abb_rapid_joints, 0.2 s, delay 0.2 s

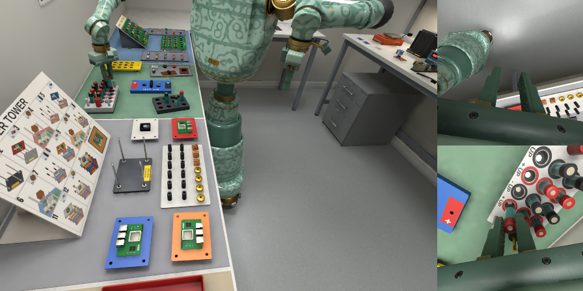R joints 75 59 -93 92 -125 86 -77, 455 -365 961, 0 0 -100, 100 -5 0, 17. L joints 40 95 -37 133 127 -106 -6, 292 391 1124, 0 -1 -100, 98 19 0, 28. Torso joints 441. Base. Camera 1085 573 1488, -67 -35 -65, -53 84 9
T_ROB_R: MoveAbsJ [75.4,59.2,-93.4,92.0,-125.0,85.6,-77.2], vmax, fine, tool0;
T_ROB_R: g_MoveTo 16.8;
T_ROB_L: MoveAbsJ [39.9,95.0,-36.6,132.8,126.9,-105.7,-5.8], vmax, fine, tool0;
T_ROB_L: g_MoveTo 27.7;
Set_torso [441.3];
Set_base [0.0,0.0,0.0];

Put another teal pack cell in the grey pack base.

T_ROB_R: MoveAbsJ [71.1,57.1,-93.5,88.3,-125.1,80.6,-76.0], vmax, fine, tool0;
T_ROB_R: g_MoveTo 8.8;
Set_base [0.1,0.0,0.0];
